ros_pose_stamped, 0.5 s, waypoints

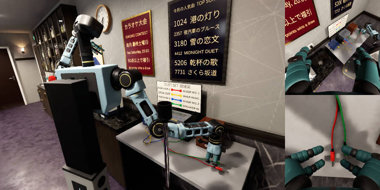R 220 -624 33, 0 0 -100, 97 -25 0, 35, tips 19 -26 111, 19 26 110, -19 26 111, -19 -26 111. L 467 266 697, 33 -68 -66, -90 -43 0, 112, tips 19 66 131, 19 -66 131, -19 -66 131, -19 66 131. Base. Camera -527 -589 651, 86 43 -28, 42 -90 -8
right_pose: {position: {x: 0.2201, y: -0.6245, z: 0.0330}, orientation: {x: -0.791, y: -0.612, z: 0.000, w: 0.001}}
right_gripper: {position: 0.0352}
right_thumb: {thumb_x: 0.0186, thumb_y: -0.0256, thumb_z: 0.1105}
right_index: {index_x: 0.0186, index_y: 0.0257, index_z: 0.1105}
right_middle: {middle_x: -0.0186, middle_y: 0.0259, middle_z: 0.1107}
right_ring: {ring_x: -0.0186, ring_y: -0.0258, ring_z: 0.1105}
left_pose: {position: {x: 0.4670, y: 0.2660, z: 0.6966}, orientation: {x: 0.771, y: -0.485, z: 0.351, w: 0.219}}
left_gripper: {position: 0.1117}
left_thumb: {thumb_x: 0.0186, thumb_y: 0.0661, thumb_z: 0.1310}
left_index: {index_x: 0.0186, index_y: -0.0661, index_z: 0.1310}
left_middle: {middle_x: -0.0186, middle_y: -0.0661, middle_z: 0.1310}
left_ring: {ring_x: -0.0186, ring_y: 0.0662, ring_z: 0.1310}
base: {forward: 0.0000, left: 0.0000, turn_left: 0.000}

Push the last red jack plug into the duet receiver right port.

right_pose: {position: {x: 0.2210, y: -0.6244, z: -0.0104}, orientation: {x: -0.793, y: -0.609, z: 0.001, w: 0.001}}
right_gripper: {position: 0.0221}
right_thumb: {thumb_x: 0.0186, thumb_y: -0.0182, thumb_z: 0.1086}
right_index: {index_x: 0.0186, index_y: 0.0185, index_z: 0.1086}
right_middle: {middle_x: -0.0186, middle_y: 0.0177, middle_z: 0.1088}
right_ring: {ring_x: -0.0186, ring_y: -0.0175, ring_z: 0.1086}
left_pose: {position: {x: 0.4673, y: 0.2656, z: 0.6966}, orientation: {x: 0.771, y: -0.485, z: 0.351, w: 0.219}}
base: {forward: 0.0001, left: 0.0000, turn_left: 0.000}
